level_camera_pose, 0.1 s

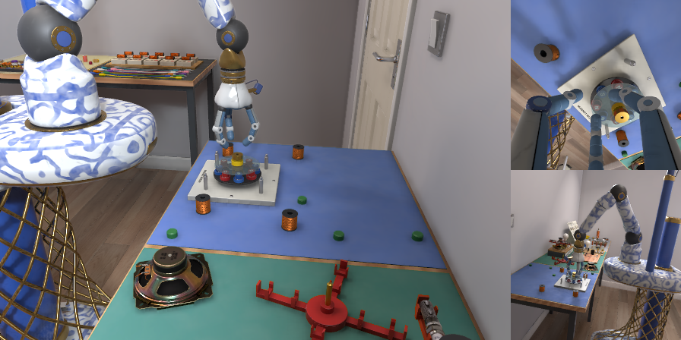R -50 377 957, 0 100 -1, 32 -1 -95, 44, tips 0 -31 146, 26 15 147, -26 15 147. Base. Camera 471, 1 44 90, 100 -1 0
R488594489500600499532499405044t500500500i500500500m500500500 B500500500

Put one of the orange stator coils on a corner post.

R485597500500600499544499410045i501500500
